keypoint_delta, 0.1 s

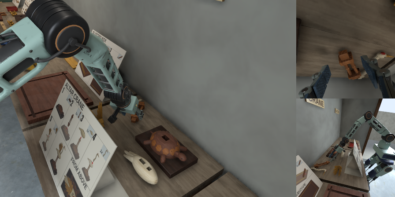R -39 621 815, 17 79 58, -95 -2 30, 70. Base. Camera 691, 3 55 84, 100 -6 0

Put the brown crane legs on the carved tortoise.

R507519513495493518492495505
